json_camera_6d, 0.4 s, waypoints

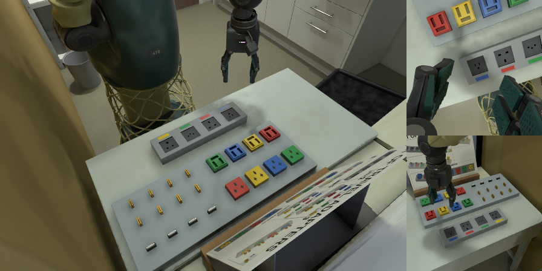R 105 -181 754, 4 63 78, -100 -4 8, 64. Camera 705, -4 -63 -77
{"arm": {"position": [0.105, -0.181, 0.754], "rotation": [-0.088, 0.776, -0.625, -0.995, -0.044, 0.085], "gripper": 0.064}}

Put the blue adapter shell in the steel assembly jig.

{"arm": {"position": [0.096, -0.081, 0.747], "rotation": [-0.525, 0.670, -0.525, -0.851, -0.391, 0.352], "gripper": 0.064}}
